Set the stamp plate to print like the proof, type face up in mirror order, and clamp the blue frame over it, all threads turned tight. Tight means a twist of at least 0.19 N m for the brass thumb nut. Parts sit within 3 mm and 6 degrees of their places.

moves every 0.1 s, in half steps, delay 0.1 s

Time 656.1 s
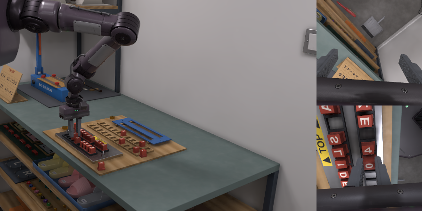C517 R423655626501600500422501437019e473540591 L276578704500600500401500513110e235490643

R499508499
R499510499
R499512499
hold
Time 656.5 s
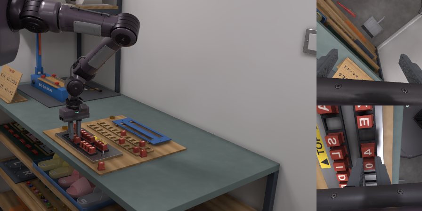C517 R423657626501600500422501437019e473541592 L276578704500600500401500513110e235490643

hold
R499500499501500501512
hold
hold
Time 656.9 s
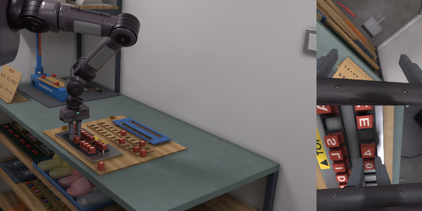C517 R423658626500600501422500437019e473541592 L276578704500600500401500513110e235490643

hold
hold
hold
R500476497
R500454500500502500500
